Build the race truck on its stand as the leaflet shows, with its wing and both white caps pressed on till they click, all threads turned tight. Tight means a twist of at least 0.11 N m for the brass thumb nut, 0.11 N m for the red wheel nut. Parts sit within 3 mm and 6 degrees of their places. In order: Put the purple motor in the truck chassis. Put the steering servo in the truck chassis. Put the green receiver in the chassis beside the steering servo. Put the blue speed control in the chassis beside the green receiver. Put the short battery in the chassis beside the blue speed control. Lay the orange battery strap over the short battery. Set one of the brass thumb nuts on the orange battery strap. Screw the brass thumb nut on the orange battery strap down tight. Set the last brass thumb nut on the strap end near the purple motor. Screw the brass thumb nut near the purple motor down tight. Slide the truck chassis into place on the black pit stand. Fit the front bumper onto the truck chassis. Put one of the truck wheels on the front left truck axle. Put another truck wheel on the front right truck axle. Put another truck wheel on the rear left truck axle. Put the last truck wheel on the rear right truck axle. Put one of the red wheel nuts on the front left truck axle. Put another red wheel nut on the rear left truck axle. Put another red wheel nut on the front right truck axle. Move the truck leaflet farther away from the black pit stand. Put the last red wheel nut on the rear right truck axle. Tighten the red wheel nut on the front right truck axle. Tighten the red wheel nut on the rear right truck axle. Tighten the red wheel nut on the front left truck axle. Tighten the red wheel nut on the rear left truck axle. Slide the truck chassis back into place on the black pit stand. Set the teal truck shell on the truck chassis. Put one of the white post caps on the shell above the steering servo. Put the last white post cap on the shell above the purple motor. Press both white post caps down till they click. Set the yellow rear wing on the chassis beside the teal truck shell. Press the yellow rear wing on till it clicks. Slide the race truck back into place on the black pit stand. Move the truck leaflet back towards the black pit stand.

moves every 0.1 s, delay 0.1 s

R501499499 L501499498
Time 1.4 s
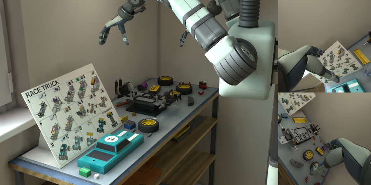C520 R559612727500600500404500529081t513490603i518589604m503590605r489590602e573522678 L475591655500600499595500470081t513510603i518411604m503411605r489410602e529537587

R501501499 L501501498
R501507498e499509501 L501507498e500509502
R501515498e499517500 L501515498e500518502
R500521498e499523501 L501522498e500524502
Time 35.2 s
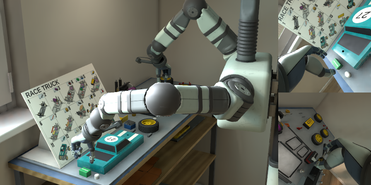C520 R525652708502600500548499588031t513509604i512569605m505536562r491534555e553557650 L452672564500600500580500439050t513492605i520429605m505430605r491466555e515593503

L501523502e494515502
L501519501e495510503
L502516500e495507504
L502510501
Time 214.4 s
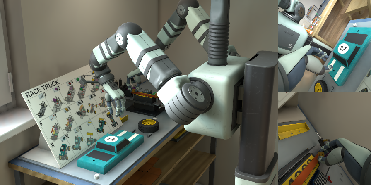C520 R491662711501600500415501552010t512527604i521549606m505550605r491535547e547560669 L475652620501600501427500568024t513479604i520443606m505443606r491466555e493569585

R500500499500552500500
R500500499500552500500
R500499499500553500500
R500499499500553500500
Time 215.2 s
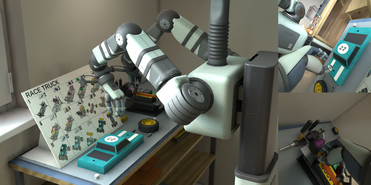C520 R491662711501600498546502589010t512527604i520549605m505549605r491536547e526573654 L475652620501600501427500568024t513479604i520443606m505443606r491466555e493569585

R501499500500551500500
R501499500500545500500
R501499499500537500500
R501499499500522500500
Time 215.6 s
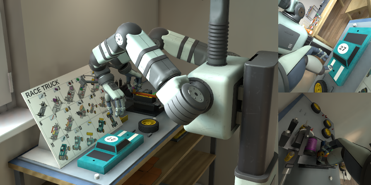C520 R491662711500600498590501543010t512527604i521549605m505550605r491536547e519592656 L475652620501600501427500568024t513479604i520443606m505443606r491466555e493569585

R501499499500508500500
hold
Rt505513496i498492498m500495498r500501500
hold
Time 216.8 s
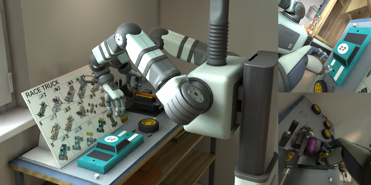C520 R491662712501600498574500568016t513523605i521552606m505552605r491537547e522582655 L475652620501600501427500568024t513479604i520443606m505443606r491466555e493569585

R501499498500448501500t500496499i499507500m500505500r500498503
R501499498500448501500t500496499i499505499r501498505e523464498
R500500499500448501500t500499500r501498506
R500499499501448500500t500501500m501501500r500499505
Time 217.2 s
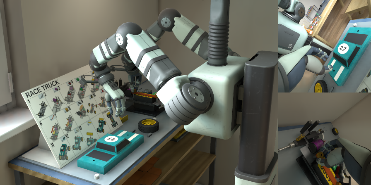C520 R491661711501600499508501600025t513520604i520558605m505557605r492534552e532566655 L475652620501600501427500568024t513479604i520443606m505443606r491466555e493569585

R500499499500448501500
R500499499500448501500i500499500r500500502
R501499500500448501500
R501499500501448500500
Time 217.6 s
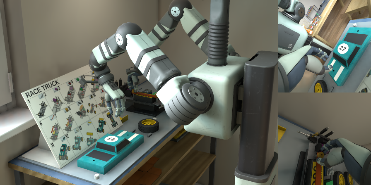C520 R491661711501600499438501579024t513521604i520557605m506557605r492534555e544559663 L475652620501600501427500568024t513479604i520443606m505443606r491466555e493569585

R501499500500448500500
R500499499500448501500
R500499499500447501500
R500499499501447501500
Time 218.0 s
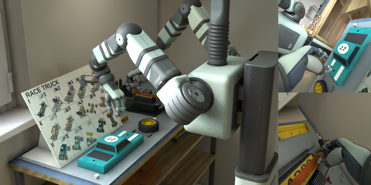C520 R491661711500600500401500516023t513521604i520557605m506557605r492534555e554562678 L475652620501600501427500568024t513479604i520443606m505443606r491466555e493569585

R501499498501447500500
R501499498500448500500
R500499498500448500500
R500500498500449500500
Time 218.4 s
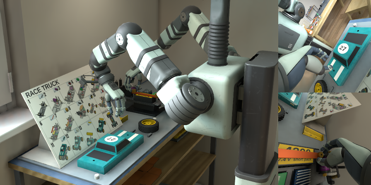C520 R491661711499600500417499444023t513521604i520557605m506557605r492534555e553576690 L475652620501600501427500568024t513479604i520443606m505443606r491466555e493569585

R501500497500452500500
R502499498500455500500
R503498500501461500500
R503499501501469500500
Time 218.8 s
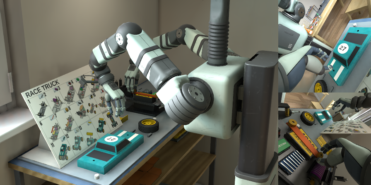C520 R491661712498600500468499405023t513521604i520557605m506557605r492534555e550598697 L475652620501600501427500568024t513479604i520443606m505443606r491466555e493569585

R502500499500482500500
R501501497
R501500497500499500500
hold
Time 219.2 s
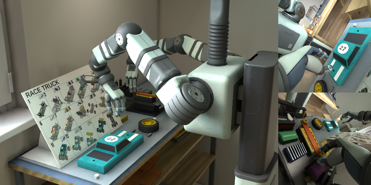C520 R491662712498600499484499401023t513521604i520557605m506557605r492534555e549603697 L475652620501600501427500568024t513479604i520443606m505443606r491466555e493569585

hold
Rt500501500m500499500
Rt500504500i500497500m500496500
Rm500496500
Rt500504500i500497500m500496500
Rt500503500i500497500m500495500
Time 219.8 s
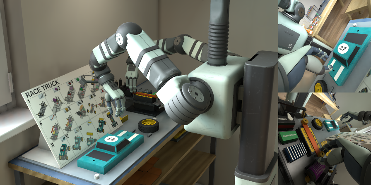C520 R491662712498600499484499401018t513524604i520555605m506554605r492534555e549603697 L475652620501600501427500568024t513479604i520443606m505443606r491466555e493569585

Rt500503500i500497500m499500500
Rt500499500i500496500m500501500
Rt500502499i499500500m500497499
Rt500508498i499498499m500494498r500500498
Ri499497499
R501499498500502500500t501509498i500496499r500500497
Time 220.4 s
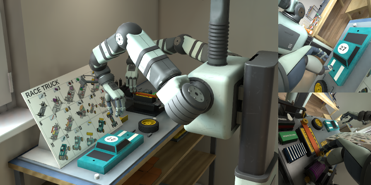C520 R491661712498600499484499401013t513527604i519553605m505552605r492534554e548603697 L475652620501600501427500568024t513479604i520443606m505443606r491466555e493569585

R501499498500512500500i500496499m500494498
R501499497500525500500t501510497i500495499m499493498r500500498e508475500
R501499496500535499500r500500498
R500499496500541500500t501511496i499495498r500500498e503449487
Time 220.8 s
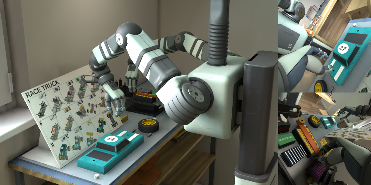C520 R491661712498600499461499408012t513527604i520552605m505552605r492534552e551593696 L475652620501600501427500568024t513479604i520443606m505443606r491466555e493569585

R500499497500546500500t501512496m500493497r500500498e505446481
R500499498500550500500t502515495r500500498
R500499499500553500500t503516495i499496499r500501498
R500499499501554500500
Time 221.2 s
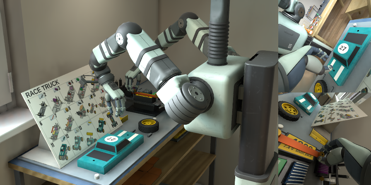C520 R491662711499600499412499452011t511527604i520550604m505550605r492534549e553572687 L475652620501600501427500568024t513479604i520443606m505443606r491466555e493569585

R500499498501554499500t503515495m500493497r500501499
R500500498500553499500i499494498r500501499
R499500499500553500500
R500500499500552500500
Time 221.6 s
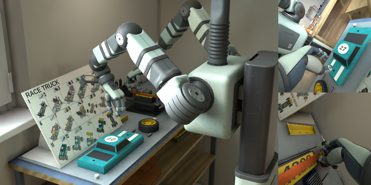C520 R491662711500600499404500527011t512528604i520551605m505551605r492536548e551561674 L475652620501600501427500568024t513479604i520443606m505443606r491466555e493569585

R500500499501553500500
R500500499500553499500
R500500500500553499500
R500500500500553500500
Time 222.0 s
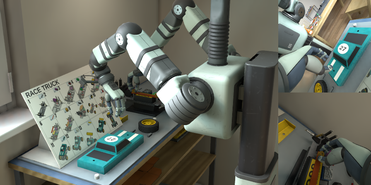C520 R491662711501600499448501585010t512528604i521551605m505550605r492536547e539560660 L475652620501600501427500568024t513479604i520443606m505443606r491466555e493569585

R500499500501554500500
R501500500500554500500
R501500501500554500500
R501499501500554500500
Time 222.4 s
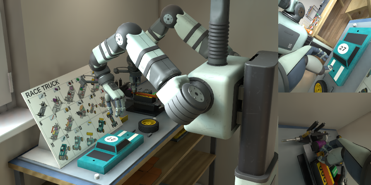C520 R491662711501600499521501598011t512527604i520551605m505550605r492536547e529570654 L475652620501600501427500568024t513479604i520443606m505443606r491466555e493569585

R502499501500554500500
R503499501500553500500
R502500501500548500500t505515495i498496499
R501500500500540501500e487550507
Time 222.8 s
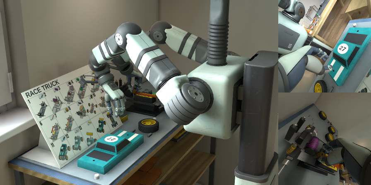C520 R491662711501600499583500556011t511527604i520550604m505550605r492536547e519590655 L475652620501600501427500568024t513479604i520443606m505443606r491466555e493569585

R502499499500526501500
R502499500
hold
R502499500499500500500
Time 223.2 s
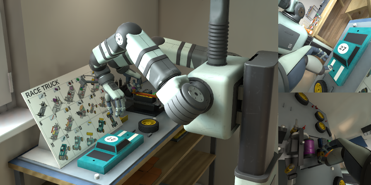C520 R491662711500600499596500528011t512527604i519551605m505550605r492536547e518597657 L475652620501600501427500568024t513479604i520443606m505443606r491466555e493569585

hold
hold
hold
R502498501t502507498i500498499m500497498
R503497501500498500500t500499500i500501500m500501500
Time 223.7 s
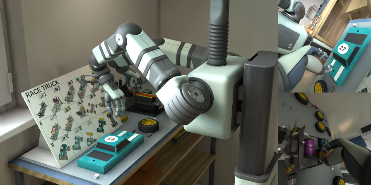C520 R491662711500600498596500528011t512527604i520551605m505550605r492536547e518597657 L475652620501600501427500568024t513479604i520443606m505443606r491466555e493569585

R503497501500488500500
R503497501500476500500i500501500m500501500
R502498500500463500500t501501500i500502500m500501500
R502498499500455500500t500500499i500502500m500502500
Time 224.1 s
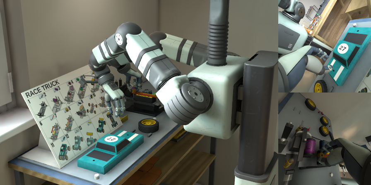C520 R491662712501600498583500556016t513523605i520552605m505552605r492536547e520587655 L475652620501600501427500568024t513479604i520443606m505443606r491466555e493569585

R501498498500450500500t500498499i500504500m500504500
R501499498500449500500
R500500499500449501500e522466498
R500500499500450501500m500502500r500499503
